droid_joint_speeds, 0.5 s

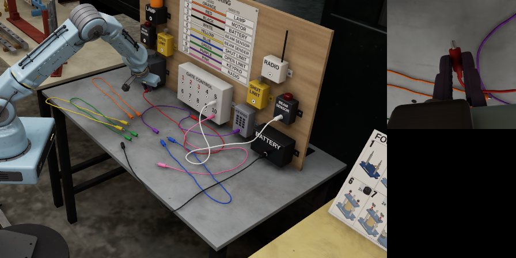R joints -19 47 29 96 -43 25 6, 534 400 78, 22 34 -92, 83 -56 0, 12. Torso joints 497. Base. Camera 623 -1336 1004, 6 84 -55, 100 -4 5

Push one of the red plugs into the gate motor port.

[-0.79, 0.03, -0.50, -0.23, -0.03, 0.12, 0.97, 1.00, 0.000, 0.000, 0.000, 0.000]
